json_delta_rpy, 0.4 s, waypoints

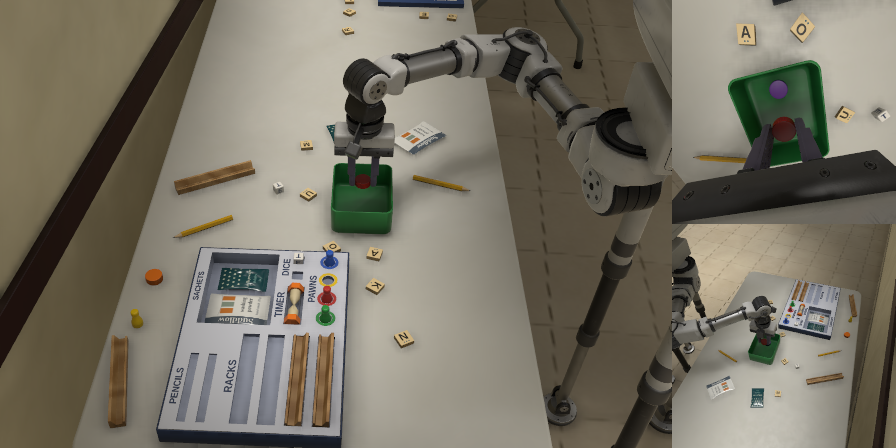R 677 -144 82, 0 0 -100, 100 -1 0, 31. Base. Camera 692 1018 1056, 2 -73 -69, -100 -4 1

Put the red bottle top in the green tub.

{"arm": {"position": {"x": 0.5, "y": -0.8, "z": -30.9}, "grip": 0.25}, "base": {"forward": -0.2, "left": -0.2, "turn_left": 0.0}}
